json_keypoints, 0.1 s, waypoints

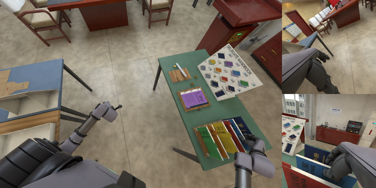R 505 -609 155, 46 17 -87, 63 -75 19, 15, tips 15 31 124, 22 63 125, 5 60 125, -12 62 122, -32 64 109. L 289 339 75, 6 -1 -100, -31 -95 -1, 96, tips 15 12 123, 26 -105 124, 5 -106 125, -16 -106 122, -40 -102 103. Base. Camera 212 25 879, 35 17 -92, 43 -90 0
{"right": {"points": [449.8, -629.0, 259.1, 494.1, -595.7, 151.2, 516.4, -622.1, 158.0], "thumb": [14.6, 31.0, 124.2], "index": [21.9, 62.8, 125.3], "middle": [5.0, 59.7, 124.6], "ring": [-12.1, 62.4, 121.7], "little": [-31.6, 63.8, 109.2]}, "left": {"points": [281.7, 341.1, 195.2, 271.3, 284.3, 75.1, 307.5, 394.5, 75.9], "thumb": [15.0, 12.0, 123.1], "index": [25.9, -105.4, 124.4], "middle": [5.0, -106.2, 125.3], "ring": [-16.1, -106.4, 121.7], "little": [-39.7, -102.0, 103.2]}, "base": [0.0, 0.0, 0.000]}

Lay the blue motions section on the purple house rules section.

{"right": {"points": [450.5, -629.2, 243.0, 494.0, -595.6, 134.8, 517.1, -622.6, 141.7], "thumb": [14.7, 32.5, 124.2], "index": [21.8, 61.3, 125.3], "middle": [5.0, 60.5, 125.6], "ring": [-12.1, 61.1, 121.7], "little": [-31.0, 62.4, 109.1]}, "left": {"points": [282.1, 341.0, 195.1, 271.7, 284.1, 75.0, 307.9, 394.3, 75.7]}, "base": [0.0, 0.0, 0.001]}
